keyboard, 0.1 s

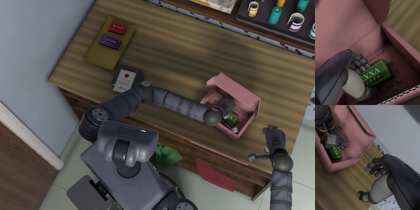R 377 1573 488, 1 99 17, 6 -17 98, 52, tips 15 13 124, 21 80 125, 4 81 125, -12 81 121, -28 83 109. L 246 1727 669, 4 100 6, -62 7 -78, 49, tips 13 -10 124, 21 -74 125, 4 -74 126, -13 -74 122, -28 -71 110. Base. Camera 1749, -4 92 38, 100 4 0

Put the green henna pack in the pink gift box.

L> z7 thumb 0 2 0 index 0 -2 0 middle 0 -2 0 ring 0 -2 0 little 0 -2 0
